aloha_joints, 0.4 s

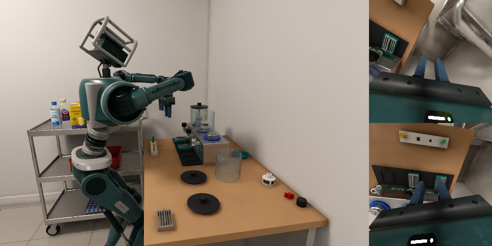R joints 106 0 -97 85 -73 85 -96, 400 86 213, 0 -1 -100, 0 100 -1, 31. L joints 117 59 -115 100 104 -87 37, 458 314 212, -1 0 -100, 1 100 0, 22. Torso joints 365. Base. Camera -182 -1109 504, 49 83 -25, 86 -51 0
[2.050, 1.023, -2.010, 1.747, 1.814, -1.512, 0.653, 0.20, 1.849, -0.004, -1.691, 1.488, -1.282, 1.484, -1.680, 0.29, 0.365, 0.000, 0.000, 0.000]

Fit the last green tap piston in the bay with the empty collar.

[2.051, 1.023, -2.010, 1.747, 1.814, -1.511, 0.653, 0.20, 1.757, -0.167, -1.763, 1.525, -1.371, 1.363, -1.489, 0.29, 0.365, 0.000, 0.000, 0.000]
